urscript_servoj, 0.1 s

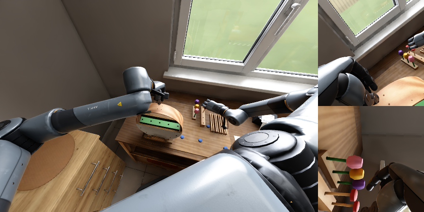R joints 30 98 -95 86 -98 -46 140, 450 -550 146, 68 -46 -57, 65 73 20, 21, tips 17 20 124, 26 72 125, 6 44 75, -13 40 67. L joints 69 30 -68 120 45 -73 62, 443 -165 359, -3 -10 -100, -74 67 -5, 5, tips 17 -35 124, 24 -57 124, 6 -58 124, -13 -40 67. Torso joints 733. Base. Head -22 51. Camera 121 -29 743, 59 -24 -77, -38 -93 0
servoj([0.5317, 1.7146, -1.6498, 1.4931, -1.7176, -0.8113, 2.4467]) # right
rq_move(199) # right
set_thumb([0.017, 0.020, 0.124]) # right
set_index([0.026, 0.072, 0.125]) # right
set_middle([0.006, 0.044, 0.075]) # right
set_ring([-0.013, 0.040, 0.067]) # right
servoj([1.2114, 0.5177, -1.1789, 2.0974, 0.7865, -1.2822, 1.0889]) # left
rq_move(241) # left
set_thumb([0.017, -0.035, 0.124]) # left
set_index([0.024, -0.057, 0.124]) # left
set_middle([0.006, -0.058, 0.124]) # left
set_ring([-0.013, -0.040, 0.067]) # left
set_torso([0.733])
set_base([0.000, 0.000, 0.0000])
set_head([-0.3863, 0.8855])

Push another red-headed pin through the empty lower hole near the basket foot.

servoj([0.4808, 1.6444, -1.5839, 1.3514, -1.8632, -0.8602, 2.5807]) # right
set_thumb([0.016, 0.020, 0.124]) # right
set_middle([0.006, 0.044, 0.074]) # right
set_ring([-0.013, 0.041, 0.066]) # right
servoj([1.2098, 0.5196, -1.1794, 2.0994, 0.7857, -1.2816, 1.0891]) # left
set_index([0.024, -0.058, 0.124]) # left
set_base([0.000, 0.000, 0.0004])
set_head([-0.3850, 0.8856])
